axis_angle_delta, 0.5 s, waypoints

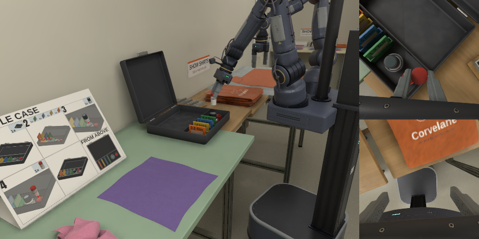R 348 -49 223, 0 0 -100, 0 -100 0, 110. L 353 360 135, 24 37 -90, 84 -54 0, 27. Base. Camera -459 1364 514, 68 -63 -37, -69 -72 -4

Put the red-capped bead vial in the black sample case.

right position: 0.0 0.0 0.0; rotation: -0.31 -0.95 -0.04 0.1
left position: -2.5 0.5 -0.1; rotation: -0.01 0.01 -1.00 4.9; gripper: 0.0
base: 0.0 0.0 0.0
